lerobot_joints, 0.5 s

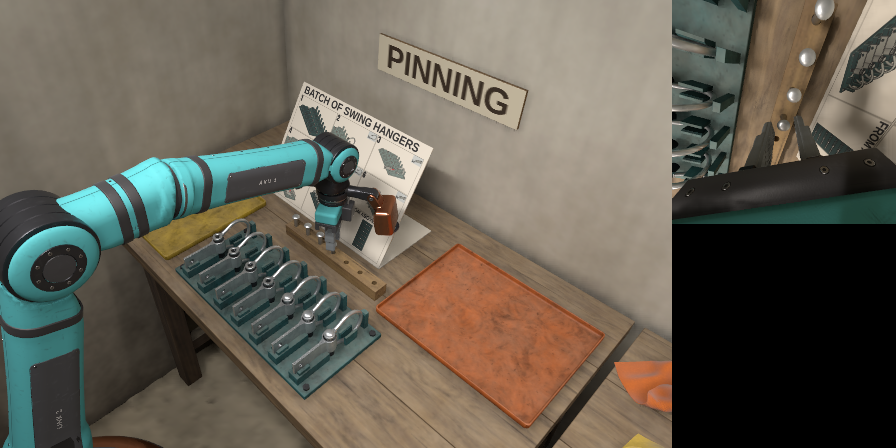R joints -11 11 96 0 72 61, 751 131 69, 0 0 -100, 77 64 0, 28. Base. Camera 258 -609 900, 42 62 -66, 83 -56 0
{"j1.pos": -10.8, "j2.pos": 11.3, "j3.pos": 95.8, "j4.pos": 0.0, "j5.pos": 72.4, "j6.pos": 60.8, "grip.pos": 26, "forward.pos": 0.0, "left.pos": 0.0, "turn_left.pos": 0.0}

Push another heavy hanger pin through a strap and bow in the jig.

{"j1.pos": -10.8, "j2.pos": 11.3, "j3.pos": 96.0, "j4.pos": 0.0, "j5.pos": 72.3, "j6.pos": 60.8, "grip.pos": 0, "forward.pos": 0.0, "left.pos": 0.0, "turn_left.pos": 0.0}
